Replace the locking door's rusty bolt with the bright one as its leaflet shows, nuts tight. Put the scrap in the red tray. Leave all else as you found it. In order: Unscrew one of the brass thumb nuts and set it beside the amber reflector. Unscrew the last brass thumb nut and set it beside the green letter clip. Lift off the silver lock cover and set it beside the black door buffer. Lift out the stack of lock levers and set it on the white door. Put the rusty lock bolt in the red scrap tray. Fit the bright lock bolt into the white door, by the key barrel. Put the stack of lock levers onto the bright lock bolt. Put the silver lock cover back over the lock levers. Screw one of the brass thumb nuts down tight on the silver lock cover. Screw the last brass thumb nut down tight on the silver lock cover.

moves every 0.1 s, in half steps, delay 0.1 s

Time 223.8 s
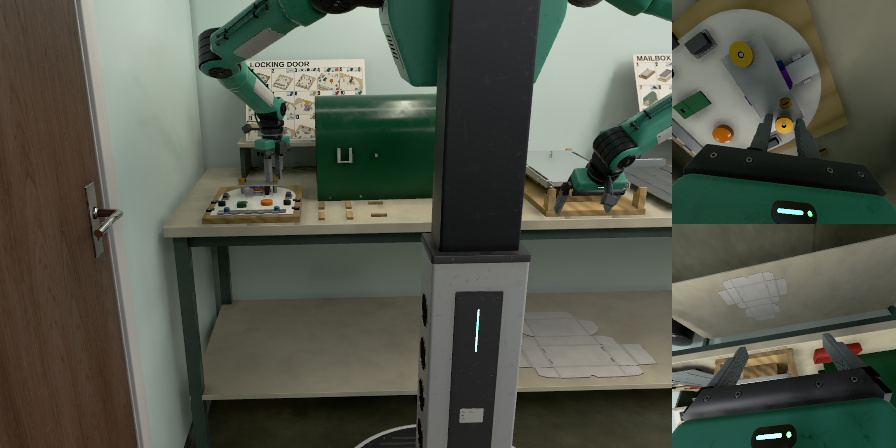C518 R647606599499581559400500499110e719505558 L452612706501600501553499585033e430514625

L500498498500382500500
L501500496498380500500
L500498498500380500500e504504501
L500498498500382500500
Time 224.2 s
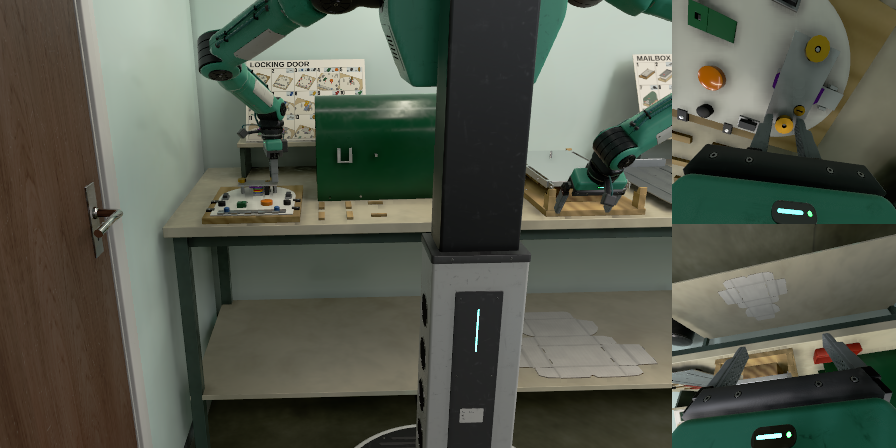C518 R647606599499581559400500499110e719505558 L452613705501600501471500596033e430515625

L500498498500382500500
L500498498500382498500
L498498498500380500500e504506501
L498498498500382500500
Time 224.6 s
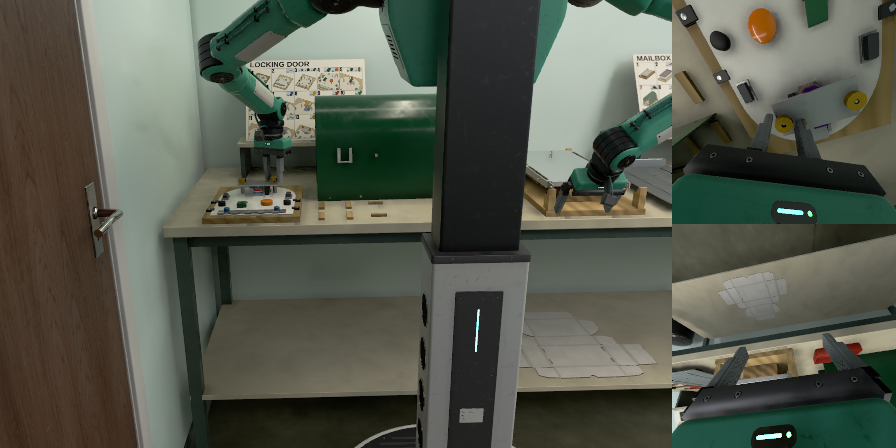C518 R647606599499581559400500499110e719505558 L452612706501600501405500530033e430516624

L500498498500382500500
L500498498500382498500e504510501
L500498498500380498500
L500498498500380500500
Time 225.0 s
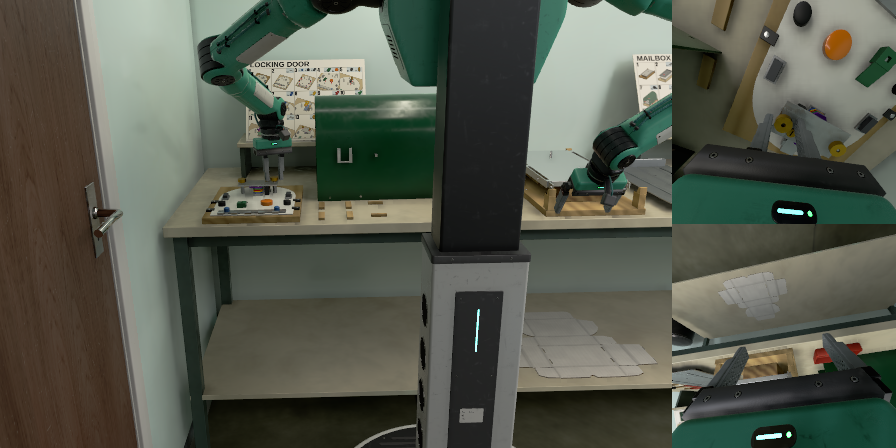C518 R646606599499581559400500499110e719505558 L452612706501600501415501448033e430518623

L501498496500382500500e504508499
L500498498500382500500
L500498498500380500500
L500500498500382500500e504510499
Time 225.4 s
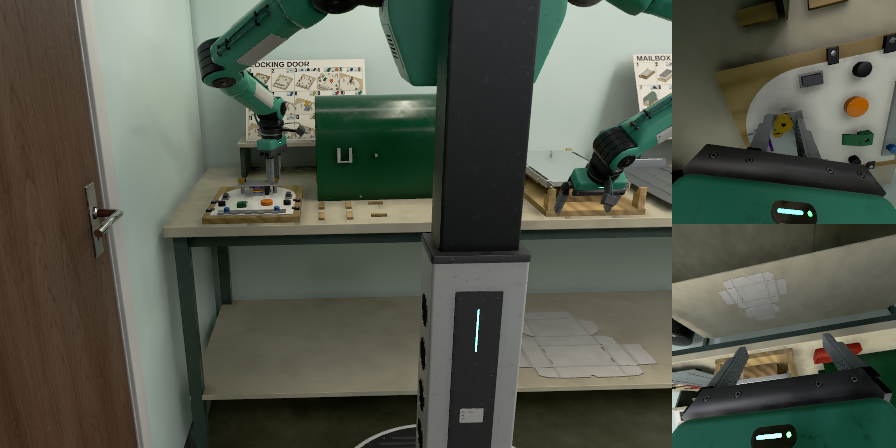C518 R647606599499581559400500499110e719505558 L452612706500600500474501404033e431519623

L500498498500382500500
L500498498500382500500
L500498498500388500500e504508499
L500500498502428500500
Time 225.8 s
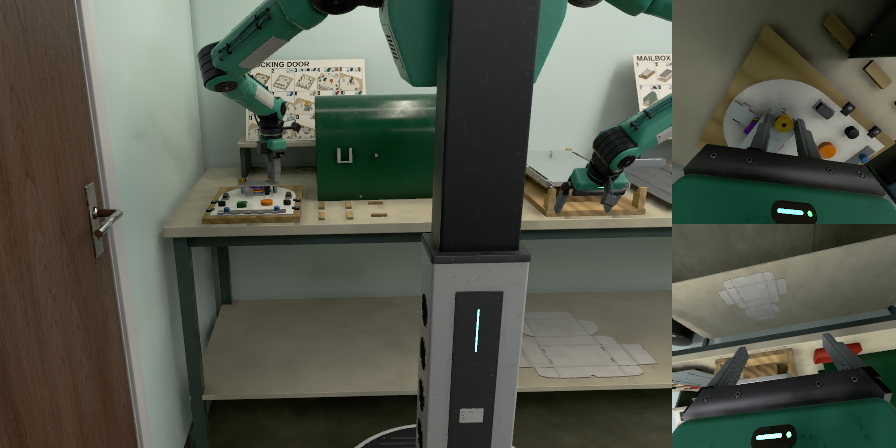C518 R646606599499581559400500499110e719505558 L452613706501600500564500423033e431522621

L500498500502472500500
L500498498
hold
L498498498500502500481
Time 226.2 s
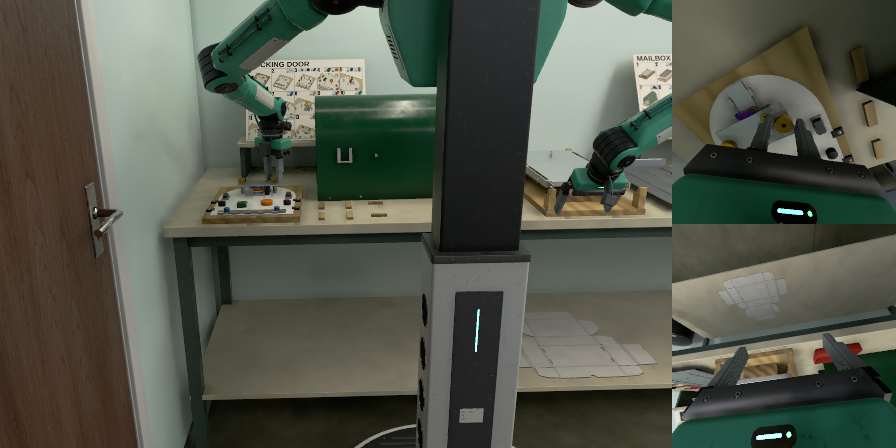C518 R647606599499581559400500499110e719505558 L452613706500600501579500439033e431522621

hold
L500498498500510500500
L500498498500548500500
L500498498500590500500
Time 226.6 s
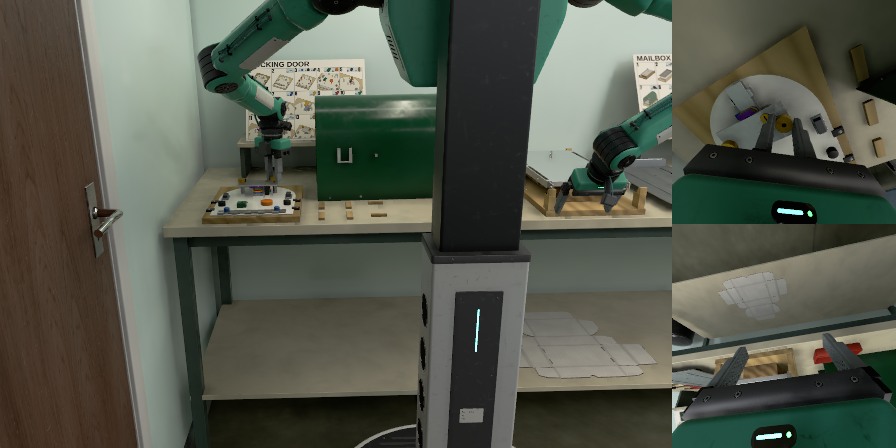C518 R647606599499581559400500499110e719505558 L452613706500600501577500437024e431522621

L500498498500612500500e500488508
L500498498500618500500
L500498498500620500500
L500498498500620500500
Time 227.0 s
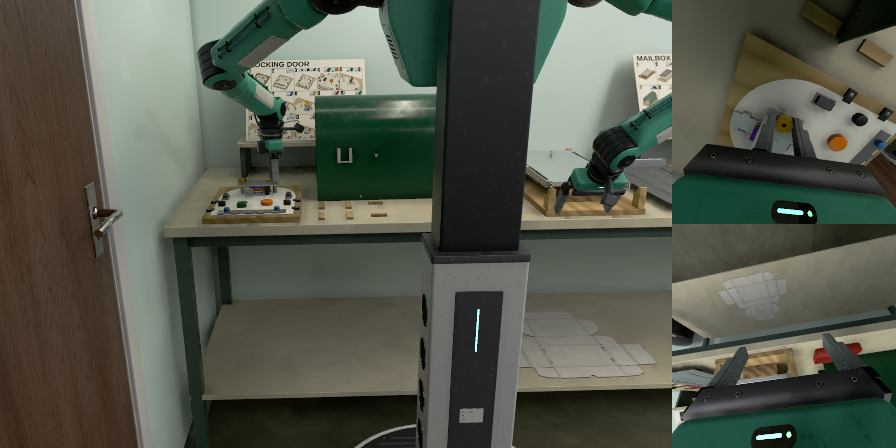C518 R646606599499581559400500499110e719505558 L452613706501600501516500401024e431520622

L500498498500618500500e501490506
L500498498500618500500
L500498498500620500500
L498498498502620500500e499490506
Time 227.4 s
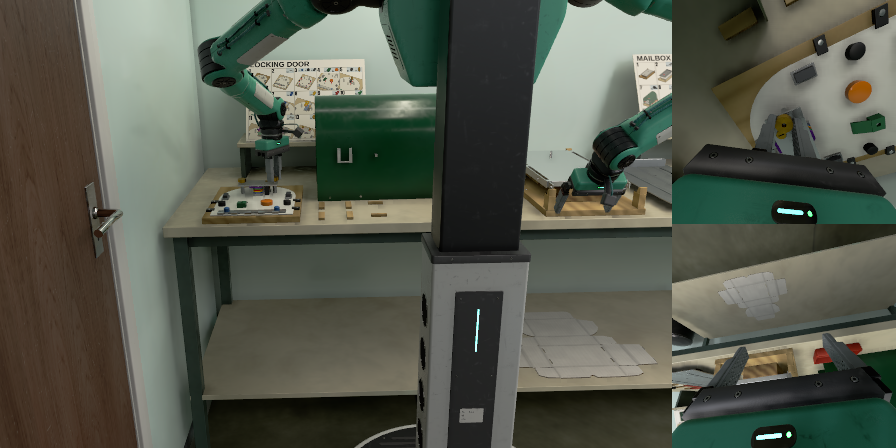C518 R646606599499581559400500499110e719505558 L452613706501600500427501431024e431518623

L499498496502618500500
L499498496500618500500
L499498496500618500500
L499498496500618500500e502490509
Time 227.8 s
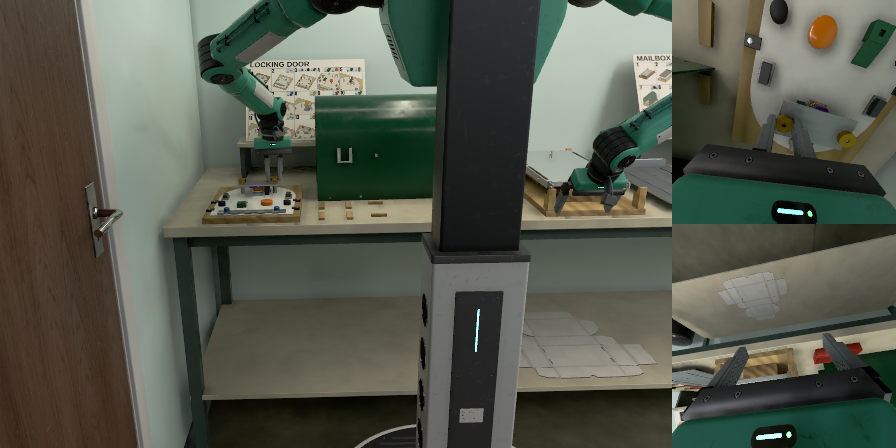C518 R647606599499581559400500499110e719505558 L452613706501600501400501499024e430517624

L498498498500618500500
L498498498500620502500
L498498498500620502500
L498498498500618500500e501492506
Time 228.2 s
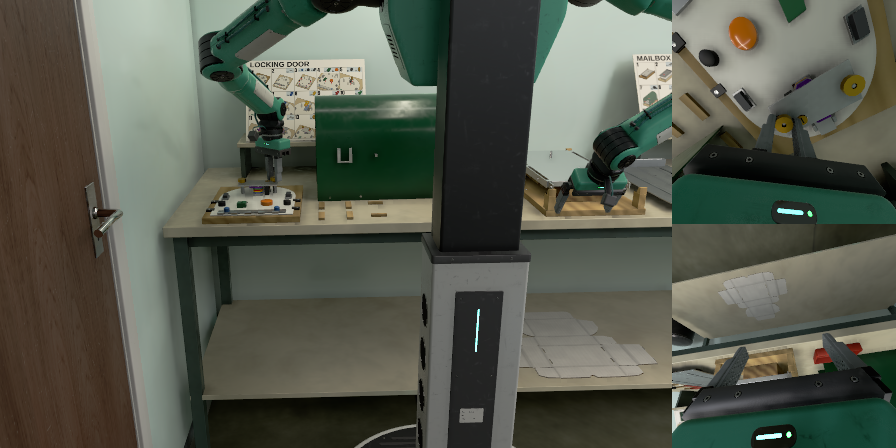C518 R647606599499581559400500499110e719505558 L452613706501600500443500582024e430515625

L498498498502618500500
L496498497502620500500
L496498497502620500500
L496498497502618502500e502492509
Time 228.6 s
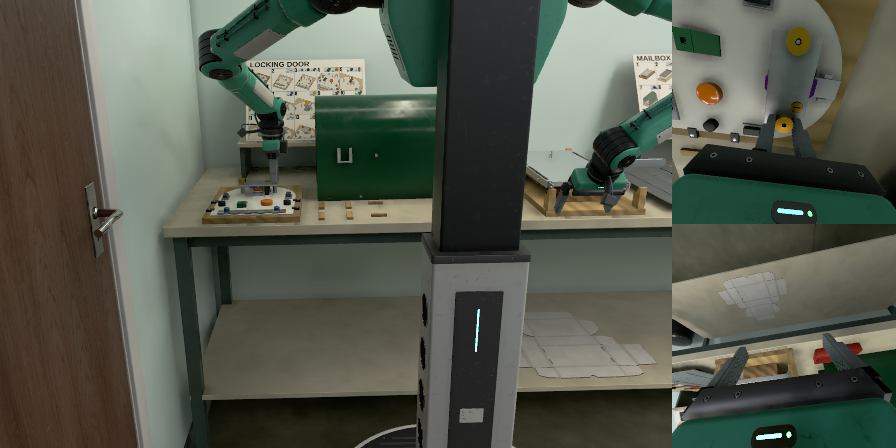C518 R647606599499581559400500499110e719505558 L452613706501600500514500599024e430514625

L498498498502618502500
L498496498502620500500
L498496498500620500500
L498496498500610500510e503494507
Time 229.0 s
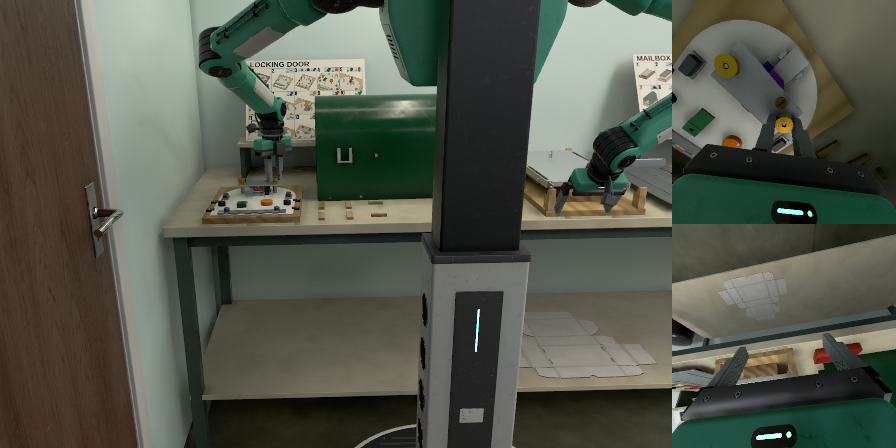C518 R647606599499581559400500499110e719505558 L452613706501600501584499554024e430513626

L498496500500572500509
hold
L500500498
L501500496500492500500
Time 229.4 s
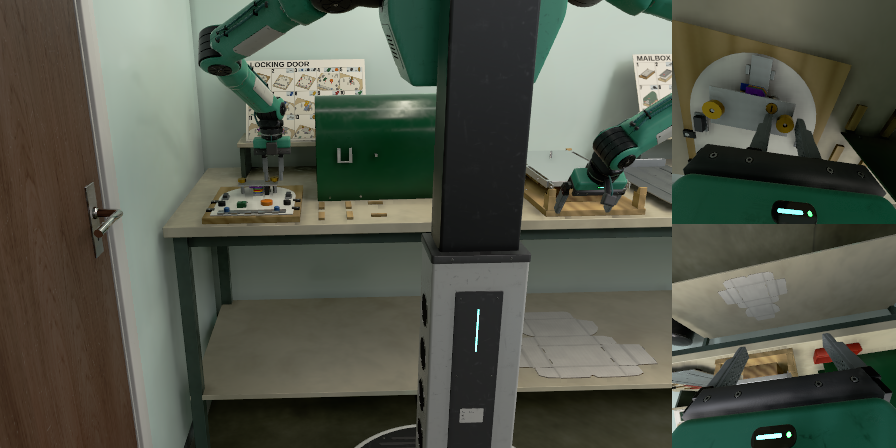C518 R647606599499581559400500499110e719505558 L452613706501600500600499504033e430512627

L501500496500452500500
L500498498500408500500
L500498498500386500500e502504500
L500498498500382500500
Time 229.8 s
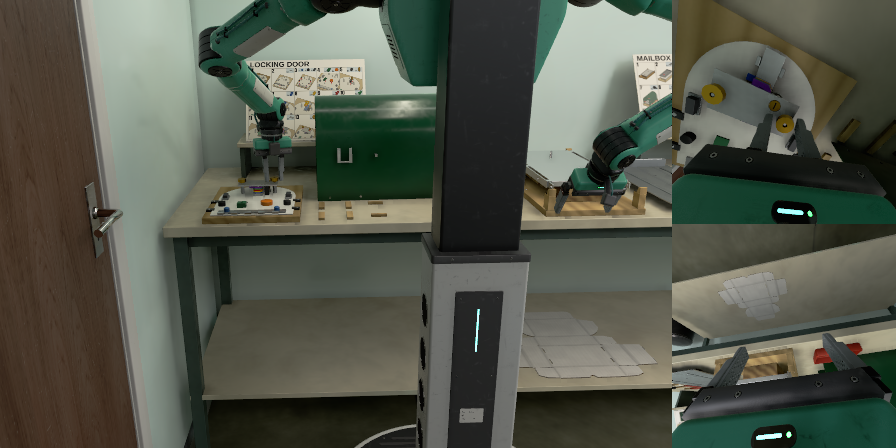C518 R646606599499581559400500499110e719505558 L452613706501600500589499546033e430513626

L500498498500382500500
L500498498500380500500
L500498498500380500500e502502498
L498498498500382500500
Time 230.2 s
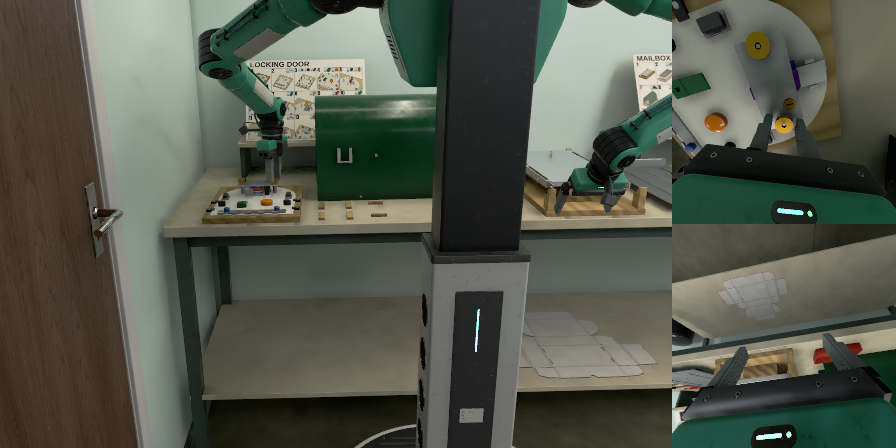C518 R647606599499581559400500499110e719505558 L452613706501600500534499594033e430514625

L498496500500382500500
L499500496500380500500
L500498498500380500500e504504501
L500498498500382500500
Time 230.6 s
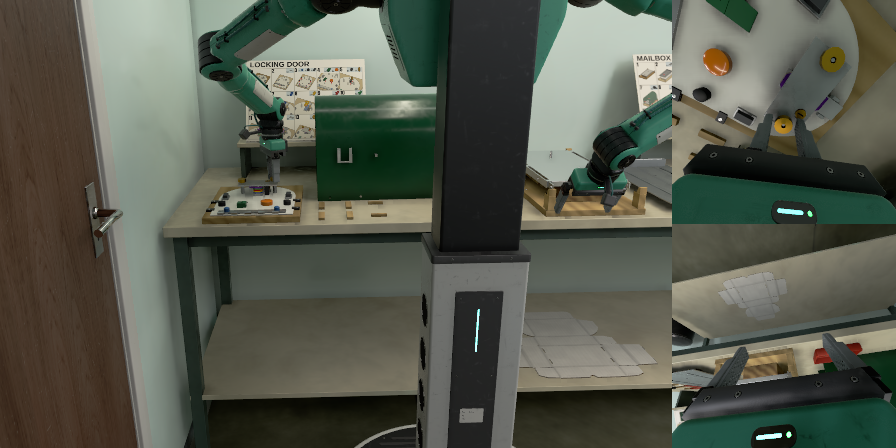C518 R647606599499581559400500499110e719505558 L452613706501600501451500587033e430515625

L500498500500382500500
L500500498500382500500
L500498498500380498500e502506500
L501498496500380498500
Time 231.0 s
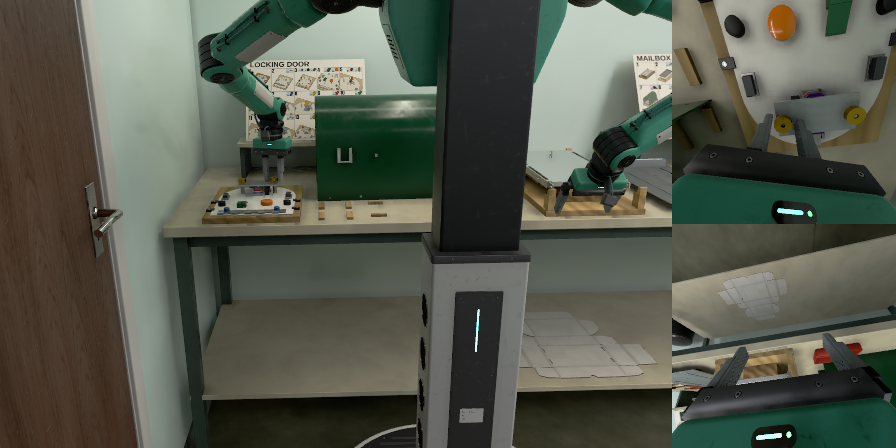C518 R647606599499581559400500499110e719505558 L452613706500600501402500520033e430517624

L500498498500382500500
L500498498500382500500
L500498498500382500500e504506501
L500498498500382500500
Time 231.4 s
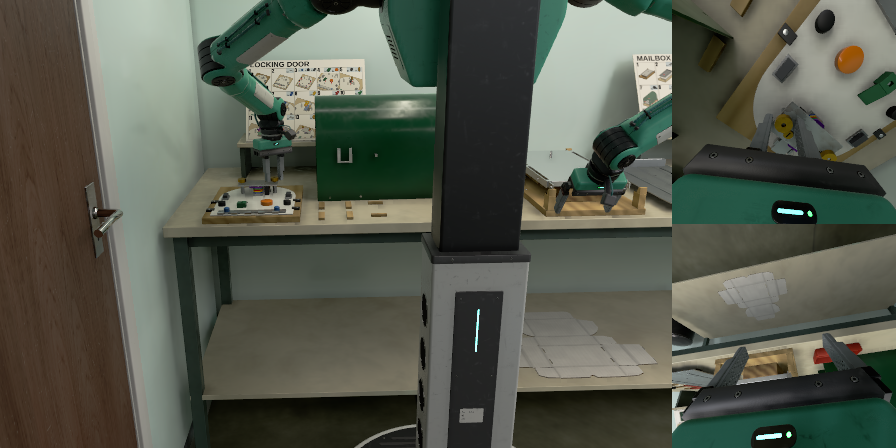C518 R646606599499581559400500499110e719505558 L452613706500600501428501431033e431518623

L500498498500380500500
L501498496500380500500
L500498498500382498500e504506499
L500498498500382498500
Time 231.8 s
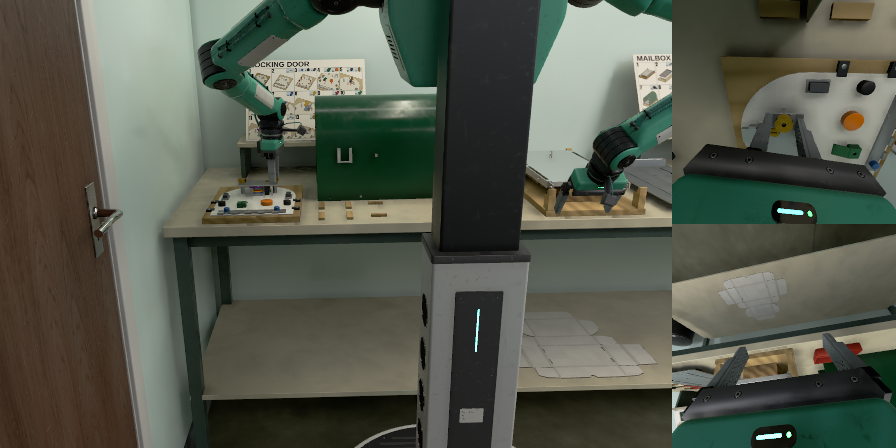C518 R647606599499581559400500499110e719505558 L452613705500600500506500400033e431520622

L500498498500382500500
L500500498500388500500
L500498498500428500500
hold
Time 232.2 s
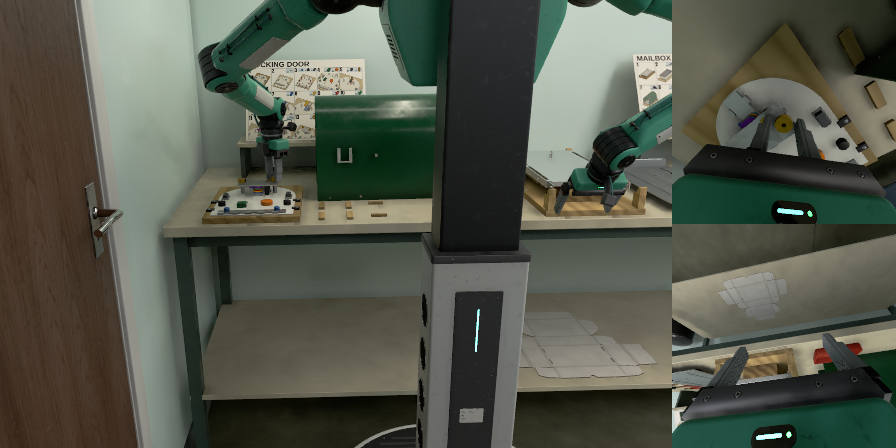C518 R647606599499581559400500499110e719505558 L452613706501600500571500430033e432522621

hold
hold
L498498498500502500481
L498498498500510500500
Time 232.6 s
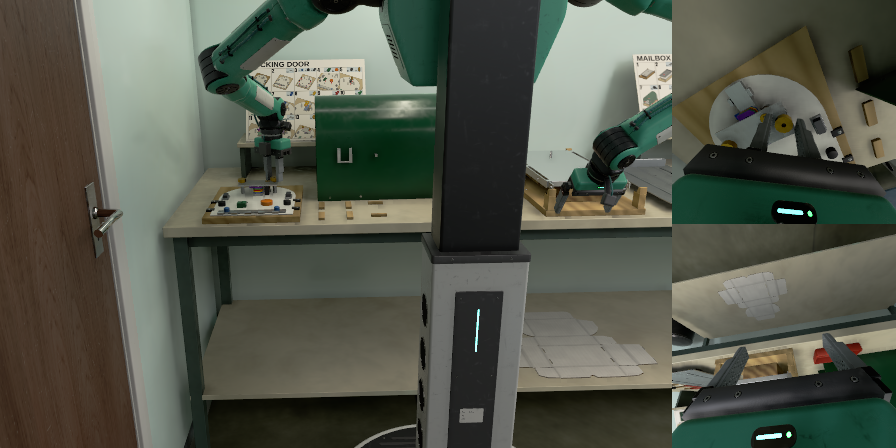C518 R647606599499581559400500499110e719505558 L452613706501600500579499439032e432522621

L500498498502548500500e498492508
L500498498502590500500
L500498498500612502500
L500498498500618502500
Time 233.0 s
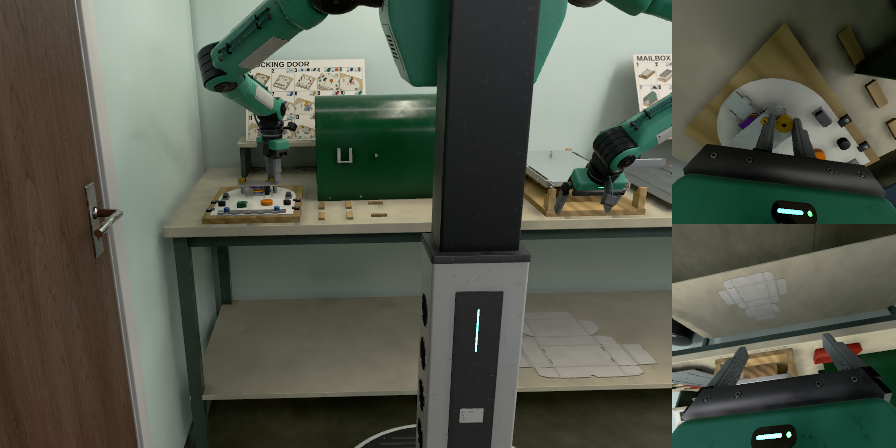C518 R646606599499581559400500499110e719505558 L452613706501600501546500411023e431521622

L500498498500618500500e500488508
L500498498500618500500
L500498498500620500500
L500498498500620500500
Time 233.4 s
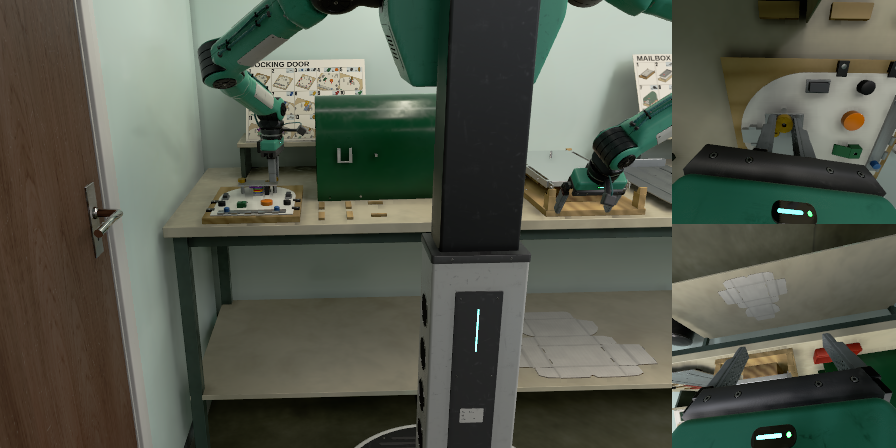C518 R647606599499581559400500499110e719505558 L452613706501600500463500407023e431519623

L500498498502618500500e500490508
L498498498502618500500
L499498496500620500500
L499498496500620500500
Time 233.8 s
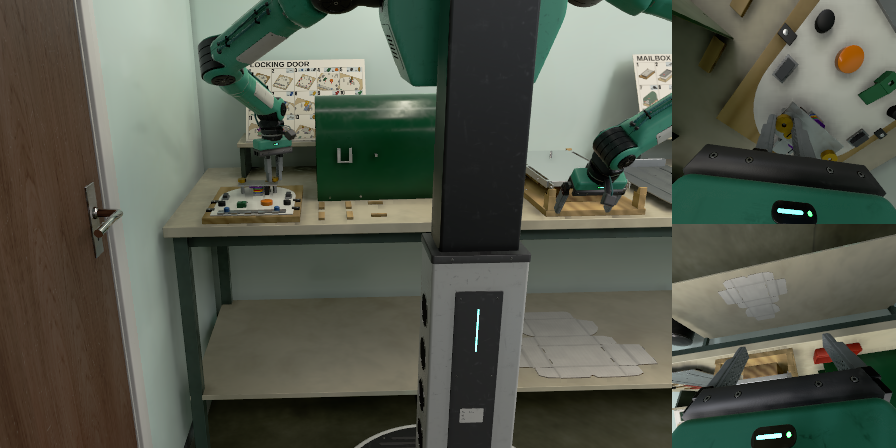C518 R647606599499581559400500499110e719505558 L452613706501600501409501458023e431517624

L499498496500618500500e500490508
L498498498500618500500
L498498498500618500500
L498498498502618500500
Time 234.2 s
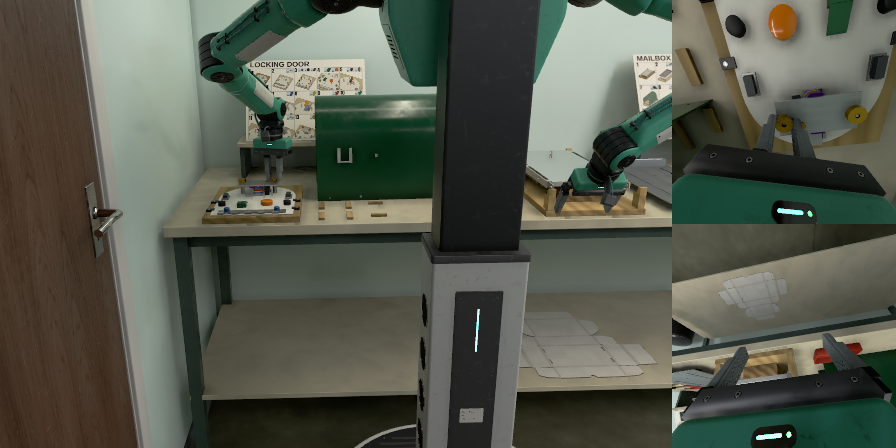C518 R647606599499581559400500499110e719505558 L452613706501600500414500550023e430516625

L498498498502620500500e501492506
L498498498500620500500
L498498498500618502500
L498498498502618502500
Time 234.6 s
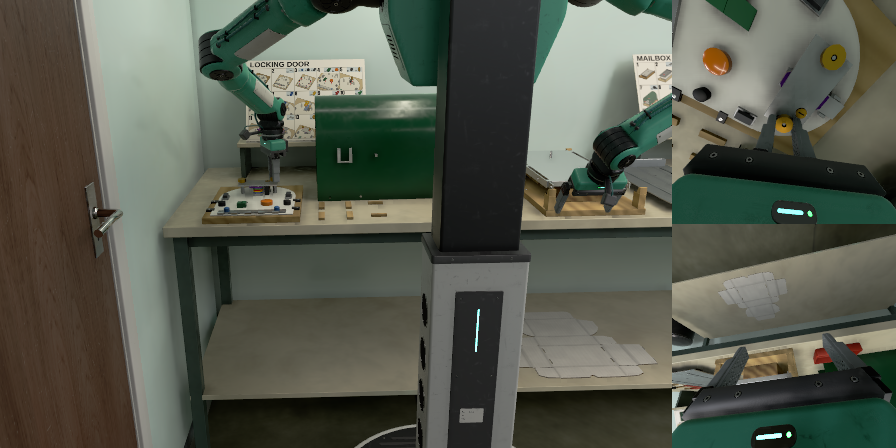C518 R647606599499581559400500499110e719505558 L452613706501600500482500598023e430514625

L496498497502620500500e499490506
L496498497502620500500
L496498497502618500500
L498498498502618500500
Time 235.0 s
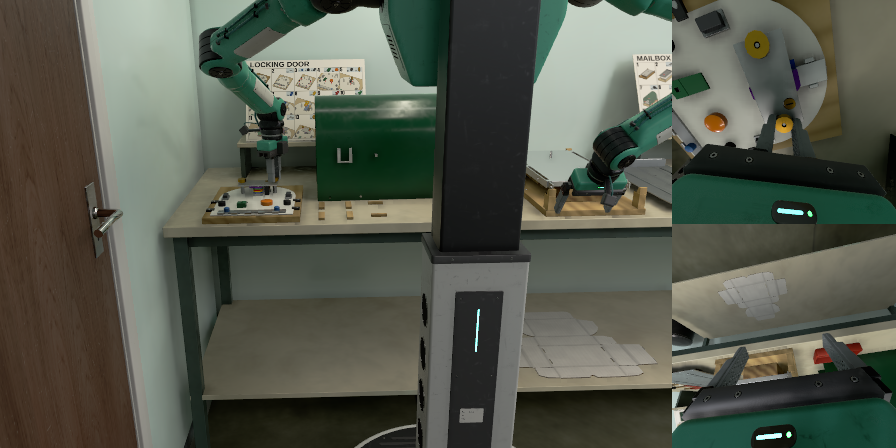C518 R647606599499581559400500499110e719505558 L452613706501600500563499578023e430513626

L498498500502620500500e503494507
L498498500502612500510
L498498500502570500500
L498498498502528500500
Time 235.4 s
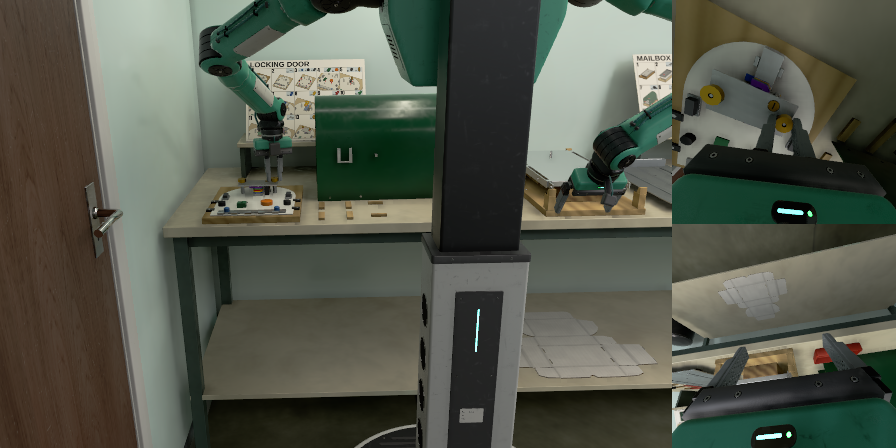C518 R647606599499581559400500499110e719505558 L452613706501600500600499509033e430512627

hold
L500498498500492500500
L500498498500450500500
L500498498500408500500
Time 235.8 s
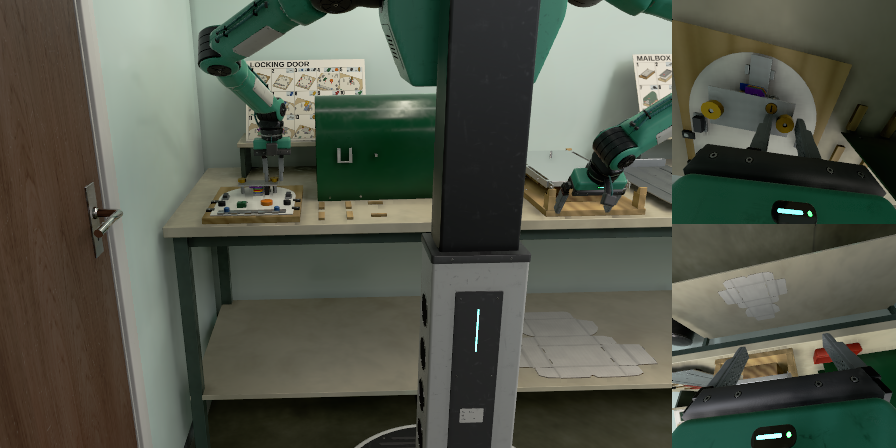C518 R646606599499581559400500499110e719505558 L452613706500600501600499509033e430512626

L500498498500386500500e504502503
L500498498500382498500
L500498498500382498500
L498498498500380500500
